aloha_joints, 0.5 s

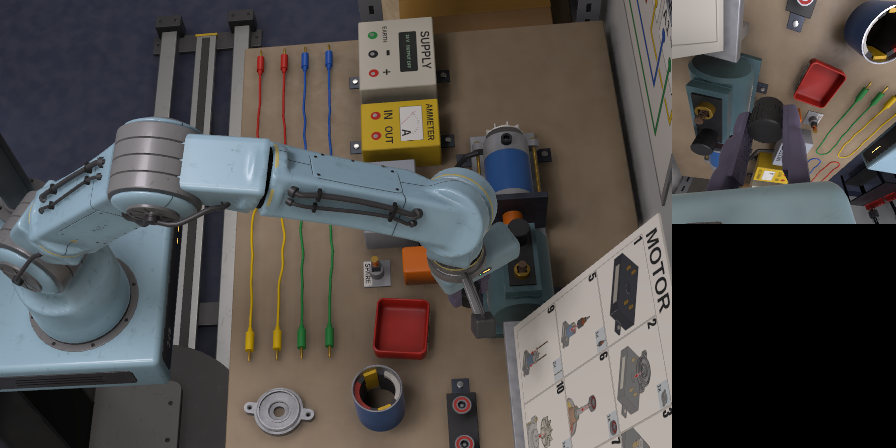R joints 27 36 25 81 -38 77 -141, 618 -124 181, 1 -1 -100, -88 -48 0, 27. Torso joints 506. Camera 606 -788 1434, -10 53 -84, 99 0 -11
[0.476, 0.636, 0.429, 1.421, -0.667, 1.340, -2.453, 0.38, 0.506]

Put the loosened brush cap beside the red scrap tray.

[0.560, 0.720, 0.417, 1.676, -0.640, 0.959, -2.402, 0.21, 0.506]
